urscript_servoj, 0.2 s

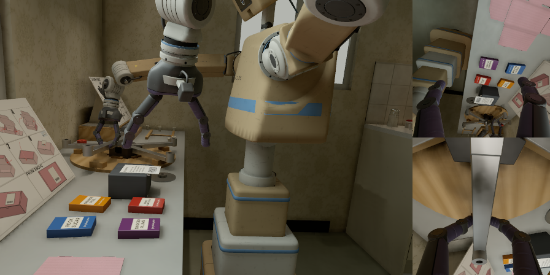R joints 92 0 -137 26 -49 50 -26, 567 -186 867, 6 24 -97, -95 30 2, 23, tips 0 -20 145, 0 20 146. L joints 157 80 -136 124 -85 28 -30, 290 393 1018, 9 -30 -95, 96 28 0, 126, tips 0 75 146, 0 -74 147. Torso joints 493. Base. Camera 260 897 1125, -8 -98 -19, -100 7 6
servoj([1.6055, -0.0006, -2.3837, 0.4496, -0.8598, 0.8685, -0.4500]) # right
rq_move(209) # right
set_thumb([0.000, -0.020, 0.145]) # right
set_index([0.000, 0.020, 0.146]) # right
servoj([2.7397, 1.3959, -2.3702, 2.1570, -1.4780, 0.4905, -0.5192]) # left
rq_move(0) # left
set_thumb([0.000, 0.075, 0.146]) # left
set_index([0.000, -0.074, 0.147]) # left
set_torso([0.493])
set_base([0.000, 0.000, 0.0000])

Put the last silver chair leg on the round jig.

servoj([1.5943, -0.0044, -2.3911, 0.4408, -0.8471, 0.8700, -0.4426]) # right
rq_move(238) # right
set_thumb([0.000, 0.011, 0.129]) # right
set_index([0.000, -0.026, 0.116]) # right
